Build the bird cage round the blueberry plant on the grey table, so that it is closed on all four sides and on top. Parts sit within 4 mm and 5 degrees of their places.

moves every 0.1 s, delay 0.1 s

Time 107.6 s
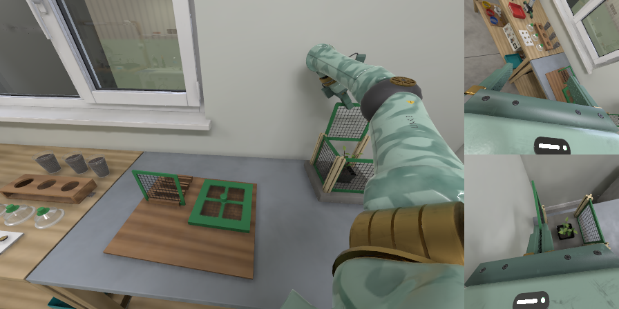C535 R610556403569572493491499400003e580529336 L398528206460550577566457561110e403563133 E458535

R500544499
R500545499501500500500
R500542499
R500537499
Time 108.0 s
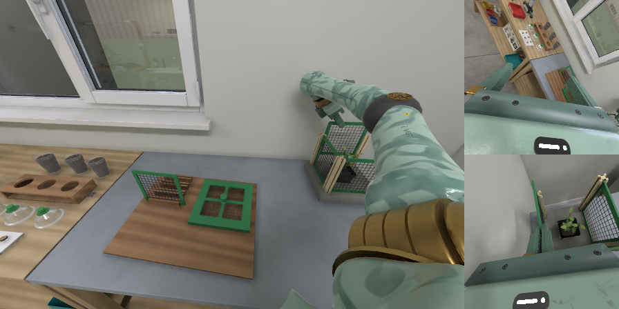C535 R610576403570571494491500400003e584536335 L398528206460550577566457561110e403563133 E458535

R500529500
R500520500
R500511499
hold
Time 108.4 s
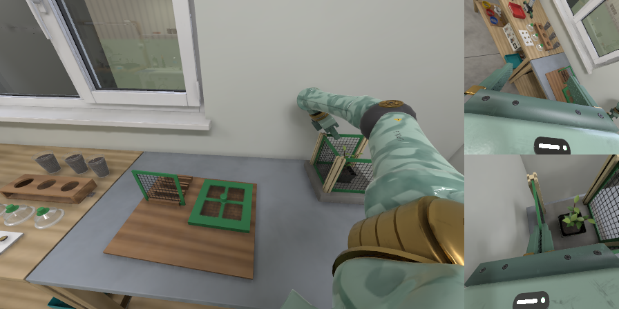C535 R610587403569572494491500400003e585540335 L398528206460550577566457561110e403563133 E458535

hold
hold
R500502500499500500523
hold
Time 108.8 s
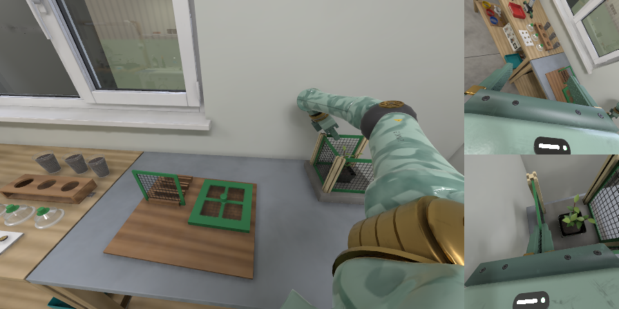C535 R610588403569572494491500400003e585540335 L398528206460550577566457561110e403563133 E458535

R500500500500500500500
hold
hold
hold
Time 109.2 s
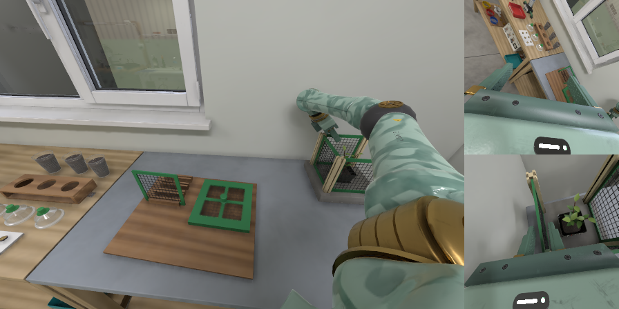C535 R610588403569572494491500400026e585540335 L398528206460550577566457561110e403563133 E458535

hold
R499487500500499500500
R495474500500497500500
R485472499499491500500
R474476499499485500500
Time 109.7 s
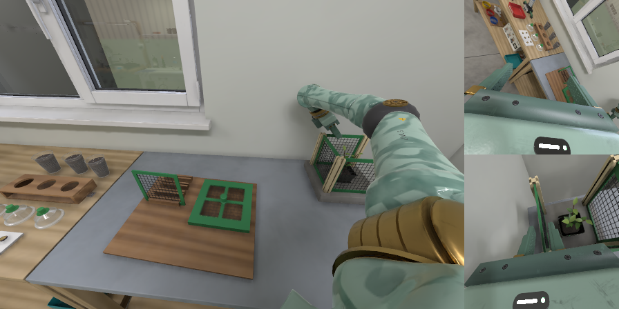C535 R609583403569572495493500400026e586539335 L398528206460550577566457561110e403563133 E458535

R468482498499483500500
R465488496498482500500
R464492495498482499500
R464493494498482500500
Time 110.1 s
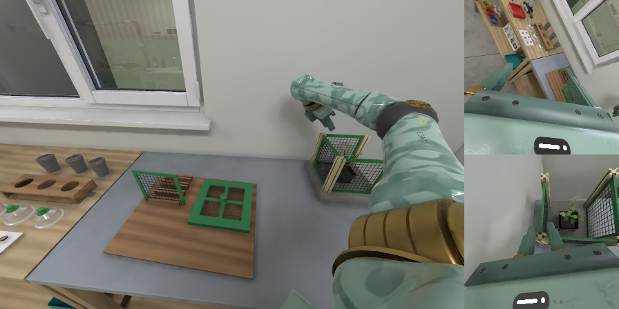C535 R596574402569572512518498402026e591539331 L398528206460550577566457561110e403563133 E458535

R464495493498482500500
R463496493498481500500
R463497492498481500500
R463498492498482500500
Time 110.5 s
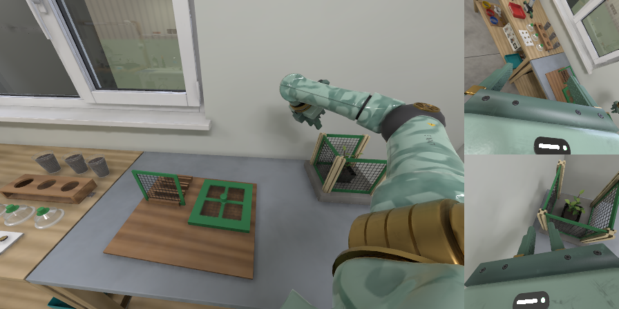C535 R580572399563572529545496411026e593540330 L398528206460550577566457561110e403563133 E458535

R463498492498482500500
R463498491498482500500
R463498491498482501500
R462498491498482501500
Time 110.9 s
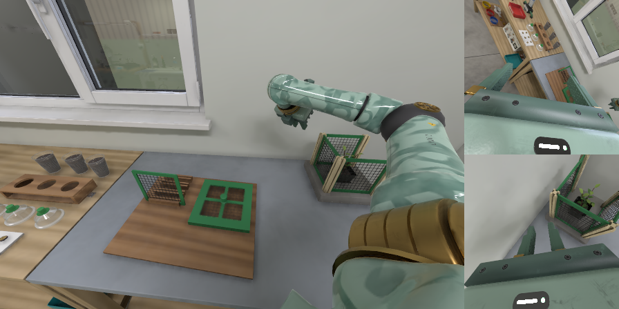C535 R564571396554572544568494427026e593539330 L398528206460550577566457561110e403563133 E458535

R462499490498482500500
R463499490498481500500e495493503 Le500499500
R463499490498481500500
R463499490498482500500
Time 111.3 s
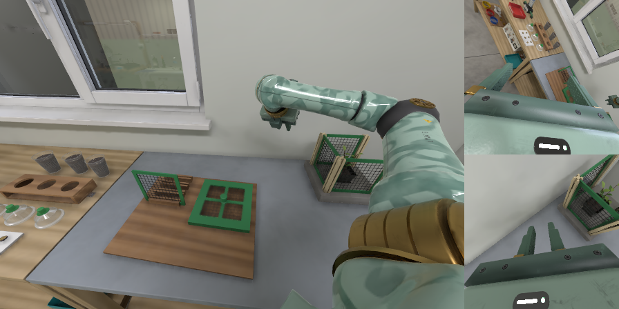C535 R549570392542573554584492446026e591537331 L398528206460550577566457561110e403563133 E458535

R463500490498482500500
R463500490498482501500
R463500489498482501500
R463501488499481500500
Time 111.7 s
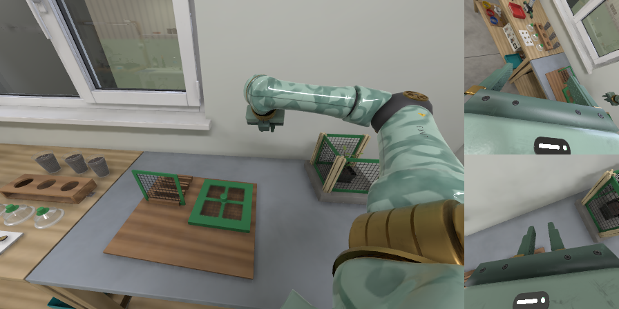C535 R532570388526575561595490472026e587535334 L399528206460550577566457561110e403563132 E458535

R463501488499482500500
R462501488498482501500
R462500488498481501500
R463501488499481500500e487495505
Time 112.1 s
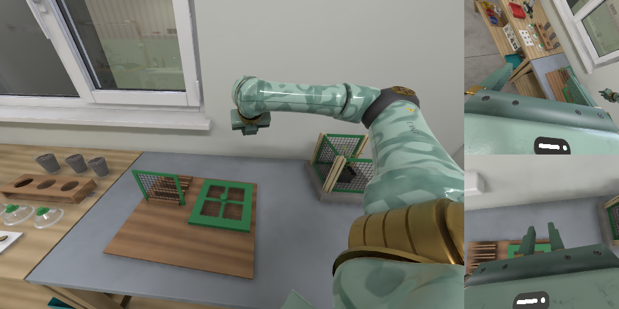C535 R513570382506576564599490503026e582533336 L399528206460550577566457561110e403563132 E458535

R463501488499482500500e487493505
R463501487498482500500
R463501487498482501500
R463502487498482501500
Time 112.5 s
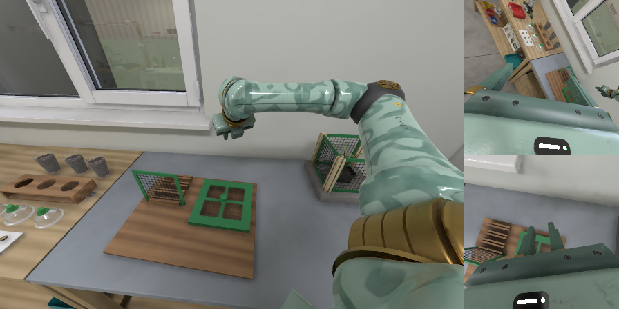C535 R496571377488578562595490531026e575531339 L399528206460550577566457561110e403563132 E458535

R463502487499481500500
R464502486499481500500
R464502486498482501500
R464503486498482501500
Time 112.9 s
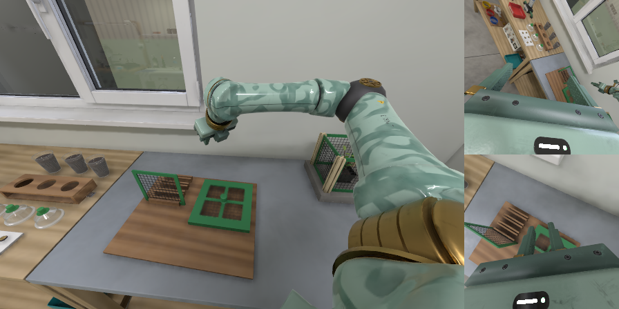C535 R480572371472579554582491556026e568530341 L399528206460550577566457561110e403563132 E458535

R464503486498482500500e482498504
R464503486499482500500
R464503485499481501500
R464504485498481501500
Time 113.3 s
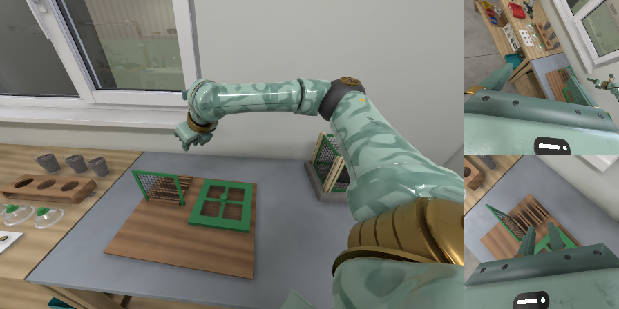C535 R463574365459581542563492577026e558530343 L398528206460550577566457561110e403563133 E458535

R465505486498482500500
R465505485498482500500
R466506485499482501500
R468507486499482501500
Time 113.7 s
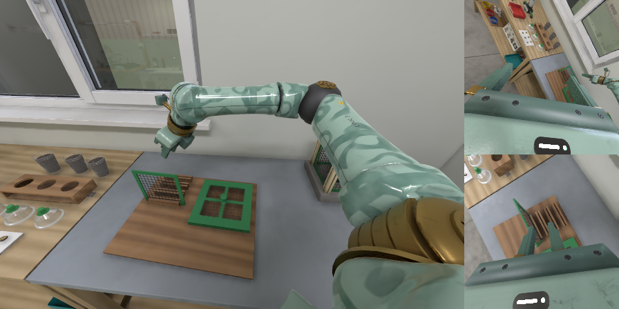C535 R449576359450582529542494590026e548533345 L398528206460550577566457561110e403563132 E458535

R474509488499485500500
R481510491499489500500
R490505496499494501500
R498501499
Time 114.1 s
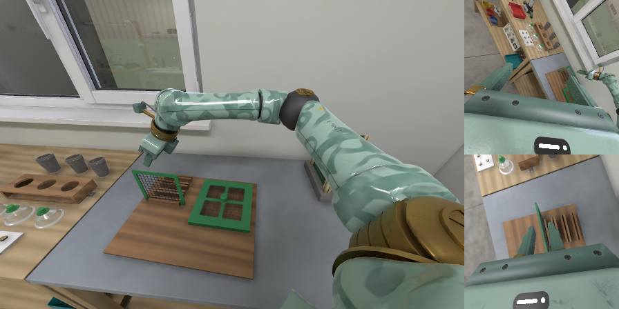C535 R435580353444582513517496598026e538537345 L398528206460550577566457561110e403563132 E458535

hold
hold
R501509499e500499500
R501519499501500500500e500506501
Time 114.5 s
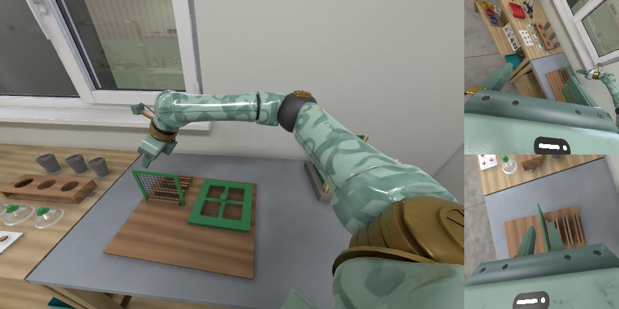C535 R434580352443582512515497599026e538538345 L398528206460550577566457561110e403563133 E458535

R501523499e499511501
R500525499e499512501
R500521499500500500500
R501517500
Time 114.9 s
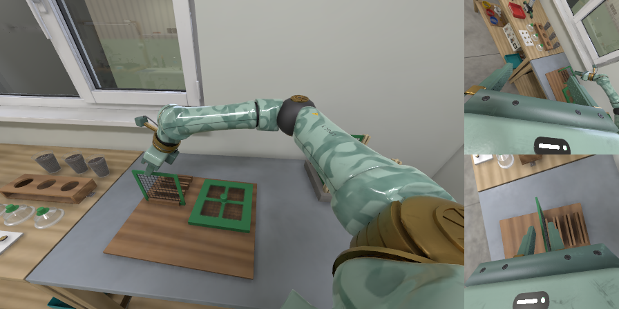C535 R434590352444582512515496599026e538541345 L399528206460550577566457561110e403563132 E458535

R500508500
hold
hold
R501500500500500500474
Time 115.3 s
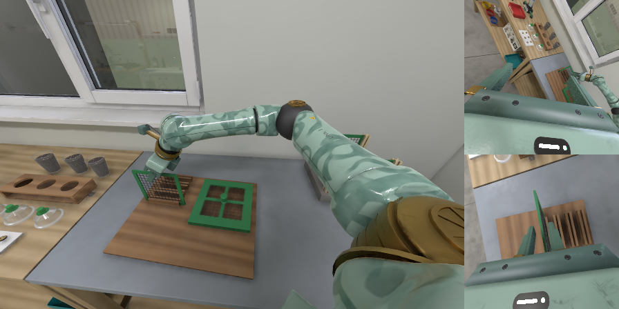C535 R435594352444582512515496599026e538543345 L399528206460550577566457561110e403562132 E458535

hold
hold
hold
hold
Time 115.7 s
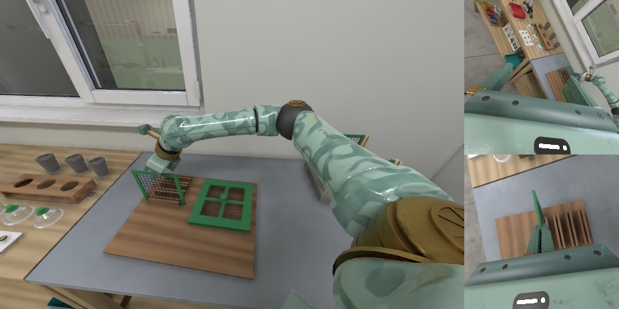C535 R435594352444582512515496599003e538543345 L399528206460550577566457561110e403563132 E458535

hold
R500487499
R503475499500501500500
R514469501500504500500
R527469503500507500500
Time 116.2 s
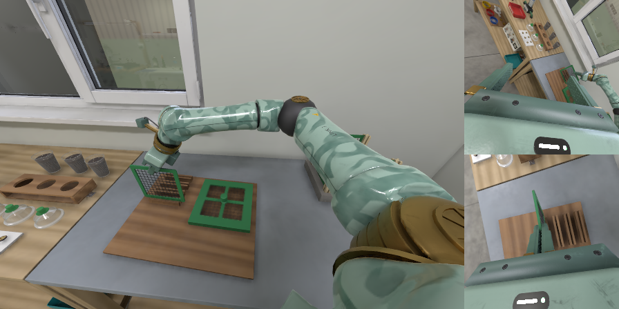C535 R435589352444582513516496599003e539540345 L399528206460550577566457561110e403562132 E458535

R540472506500509500500
R548477508499510500500
R551480508499511500500e545490494
R552481508500512499500e546490491
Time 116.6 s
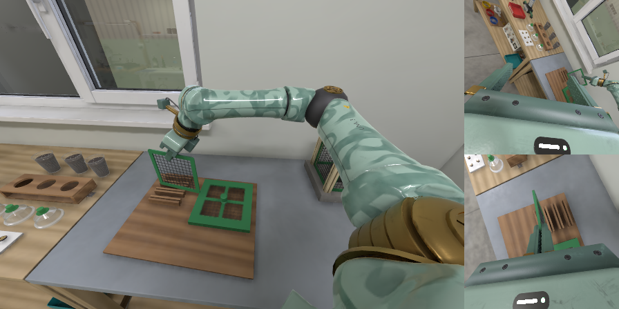C535 R454576355446581521531496595003e554535345 L399528206461550577566457561110e403563132 E458535

R552482508500512499500
R552483508499511500500
R553484508499511500500
R553484508499512500500
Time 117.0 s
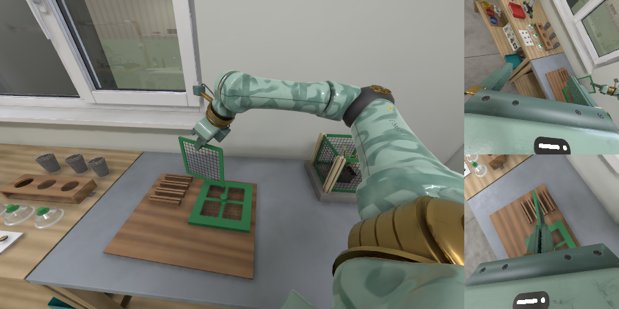C535 R476568358449581530547497588003e574533340 L398528206461550577566457561110e403563132 E458535

R553483508500512499500
R553484508500511499500
R553485509499511500500
R554485509499512500500
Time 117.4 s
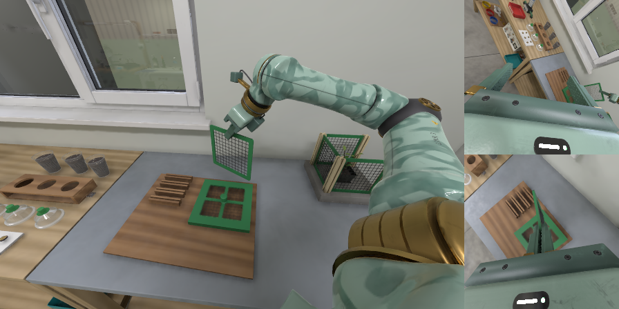C535 R500561362455581538561497579003e591537331 L398528206461550577566457561110e403563132 E458535

R554485508500512500500
R554485508500512499500
R554485508500512499500
R554486508499511500500e516516480
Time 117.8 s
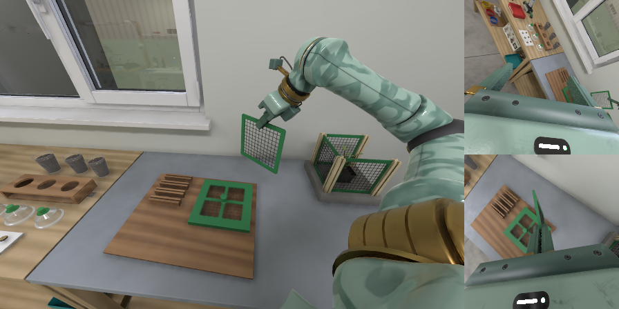C535 R520555365461581544573498569003e603544321 L398528206460550577566457561110e403563133 E458535

R554487509499512500500e513516482
R554487509500512500500e511514484
R555486508500512499500
R555487508500512499500
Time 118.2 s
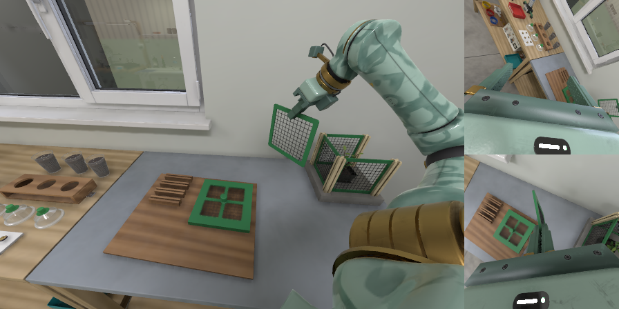C535 R547549369470581550585499553003e610550313 L399528206460550577566457561110e403563132 E458535

R555488508500512500500
R555488508500512500500
R555489508499512500500e505504491
R556489508500512500500e502502496
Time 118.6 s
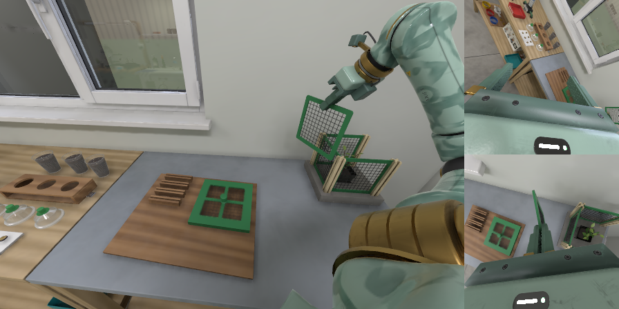C535 R571543372479581554593499538003e614553307 L399528206460550577566457561110e403563132 E458535

R556489508500512499500
R556490508500512499500
R556491507500512500500e505493492 Le500500500
R556493507500512500500e504491492
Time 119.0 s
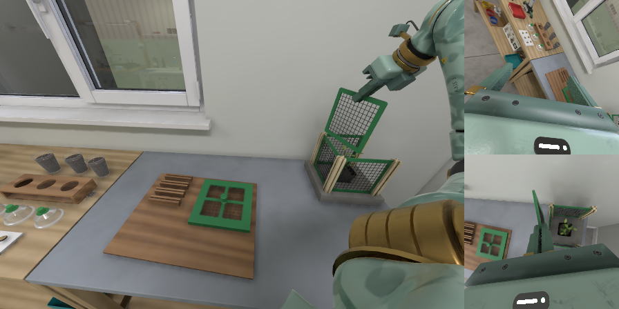C535 R595539375488581557598500521003e615553304 L399528206460550577566457561110e403563132 E458535

R557494507500512499500
R557496508500512499500e500493500
R556500508500512500500
R554504507501512500500
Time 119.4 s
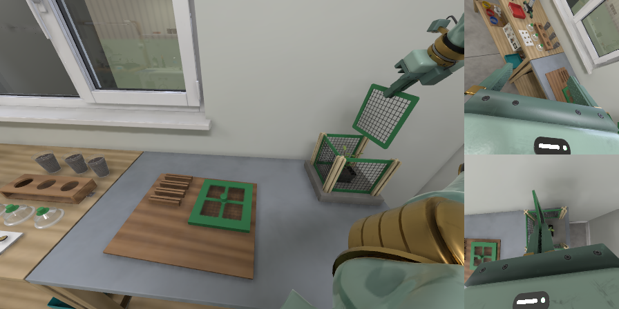C535 R620537378497582557600500504003e616549303 L399528206460550577566457561110e403563132 E458535

R542512505501510499500
R528517503500508499500
R514512501
hold
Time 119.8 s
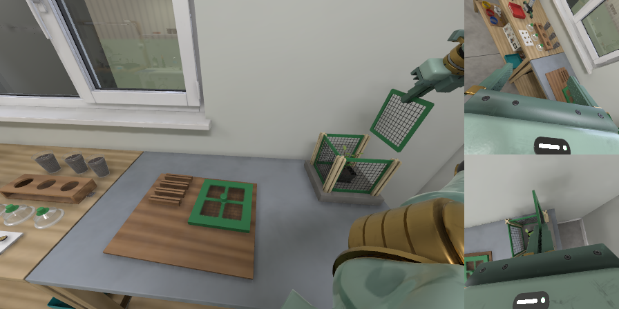C535 R635542380505582557600500491003e616551303 L399528206460550577566457561110e402563132 E458535

hold
hold
R501506501
R502513502
R501514502
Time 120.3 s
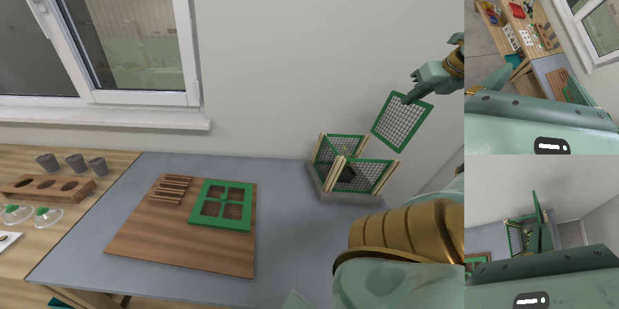C535 R636543381505582557600500491003e616552303 L399528206460550577566457561110e403563133 E458535

R500513501e500508498
R500512500
R500511500
R500506499
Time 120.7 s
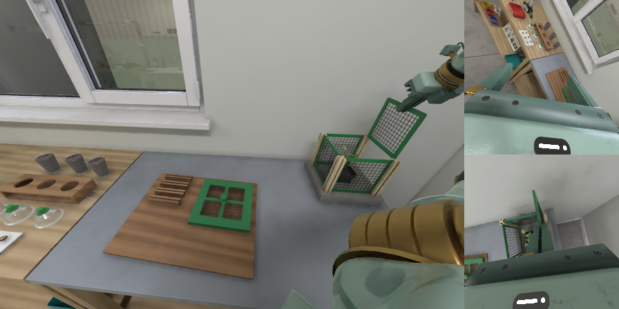C535 R636550381505582557600500490003e616555301 L399528206460550577566457561110e403563132 E458535

hold
hold
hold
R500512500
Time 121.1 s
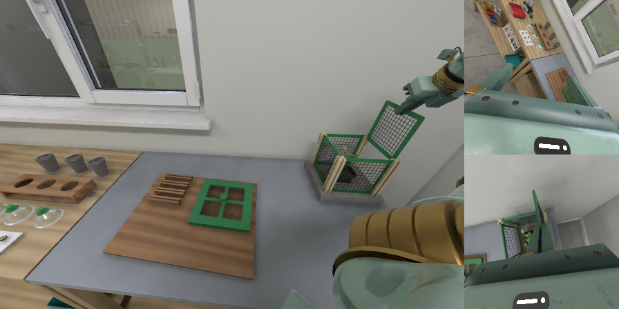C535 R636552381505582557600500491003e617556300 L399528206460550577566457561110e403563132 E458535

R500525500
R501535500500500500500
R500541499e500523487
R500544499e497527488
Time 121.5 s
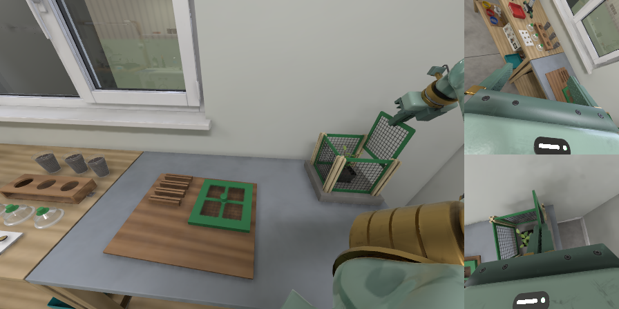C535 R636564381506582557600500490003e618561295 L399528206460550577566457561110e402563132 E458535

R500544500e496525489
R500539500499500500500
R499533499
R500524499
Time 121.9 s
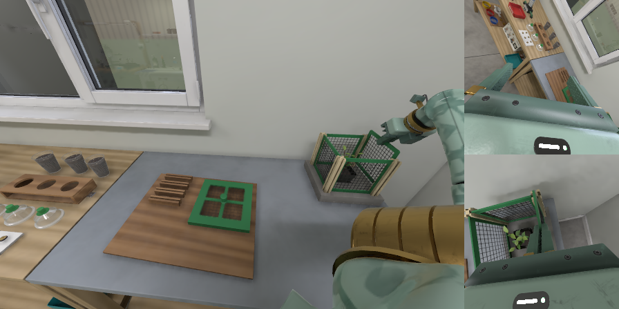C535 R636582381506582556600500490003e616572290 L399528206460550577566457561110e402563132 E458535

R500515499
R500507499
R500502500
hold
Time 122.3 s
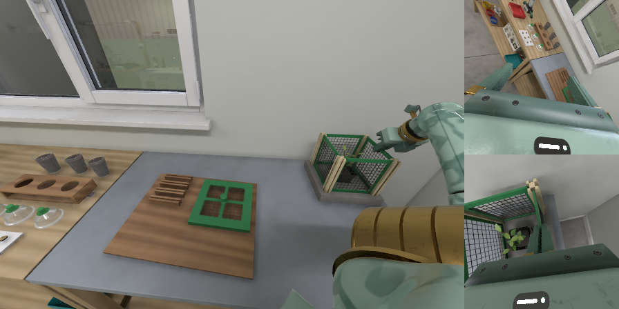C535 R636588381506582557600500490003e615576288 L399528206460550577566457561110e403563133 E458535

hold
R500501500500500500523
hold
hold
hold
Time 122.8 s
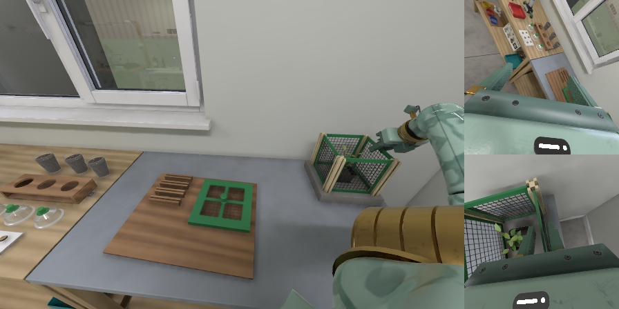C535 R636589381506582557600500490026e615576287 L399528206460550577566457561110e403563132 E458535

hold
hold
R500486500e500496506
R496472500500500500503e502489509
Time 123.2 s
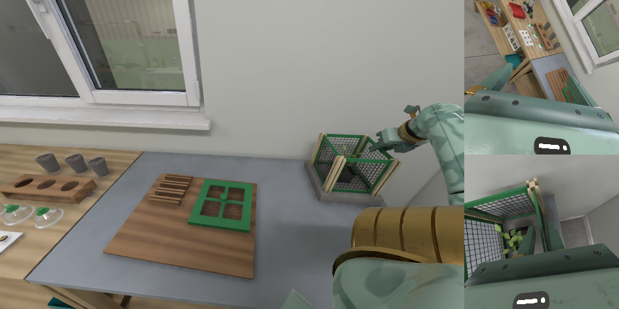C535 R636589381506582557600500490026e615576287 L399528206460550577566457561110e403563133 E458535

R484466499e505484505
R472466499500500500506e505484504
R459477499e503490502
R450489498500501500504e502494500
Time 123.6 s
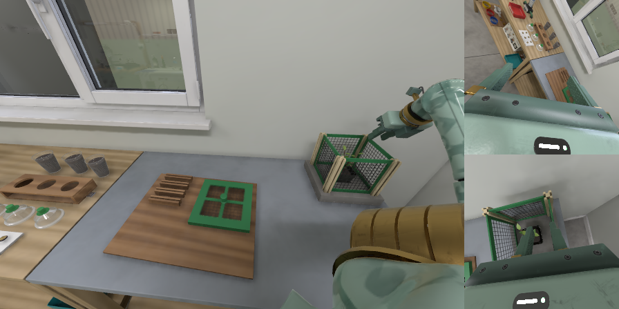C535 R629575381506582557600499490032e617570290 L399528206460550577566457561110e402563133 E458535

R447498497e502494500
R446502497499500501503e502492502
R446504497e501492505
R447506496500500501503e500491507
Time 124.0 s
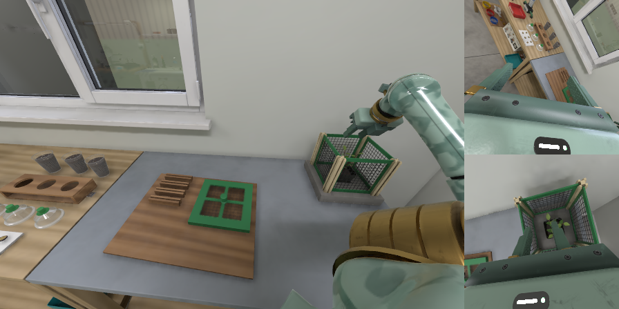C535 R604573380507582557599499489039e618567290 L399528206460550577566457561110e403563133 E458535

R447508496e499490510
R447509495500500501504e497488515
R447510495e496487518
R447511495499501501503e494484523
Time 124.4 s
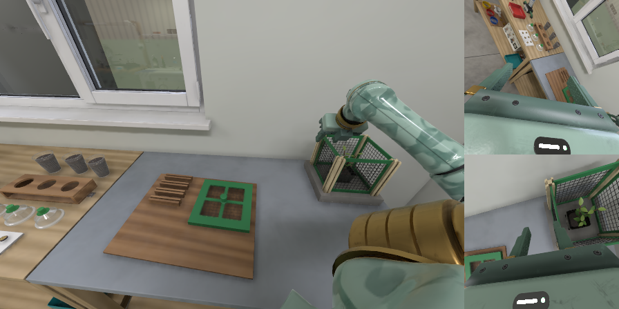C535 R580576378507582557599499488046e617563295 L398528206460550577566457561110e403563133 E458535

R447511494e491482527
R448512493500500500504e489482528
R449512493500500500500e483482532
R449513492500500501503
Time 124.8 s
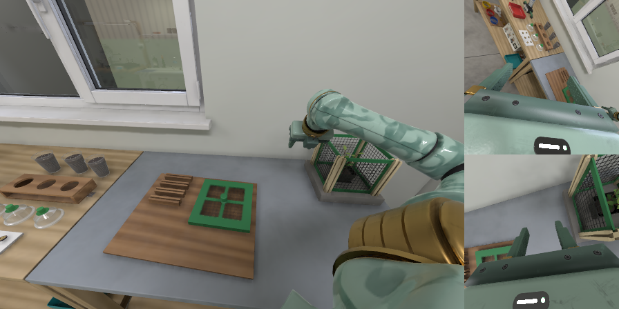C535 R557581376508582557599499487053e614555306 L399528206460550577566457561110e402563132 E458535

R450513492500500501500
R450515491
R450515490500501500500
R451515488
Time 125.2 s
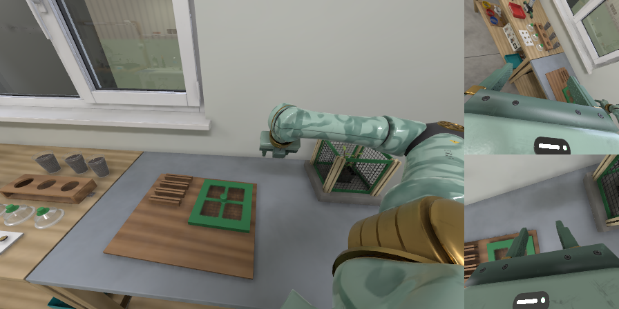C535 R534588372508582557599500486056e602546322 L399528206460550577566457561110e403563133 E458535

R451516487
R452517486
R454518483e449488525
R456519480500501501500e447489520
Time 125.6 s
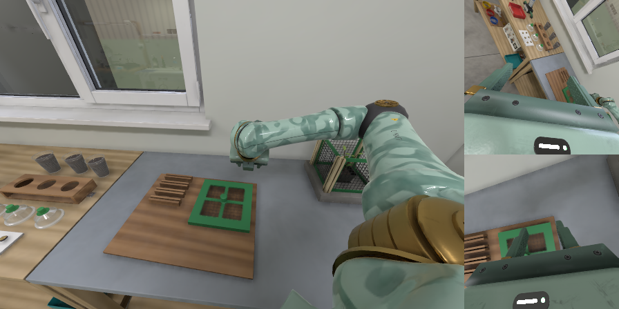C535 R512596366509582557599500486056e582540337 L399528206460550577566457562110e403563132 E458535

R458519477
R463521472
R474520473
R484515477499500500500
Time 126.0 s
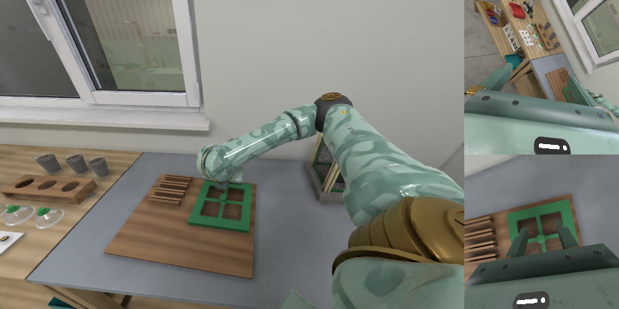C535 R495605356509581557599500485056e558538345 L398529207460550577566457561110e403564133 E458535

R493508486
R499501495
hold
hold
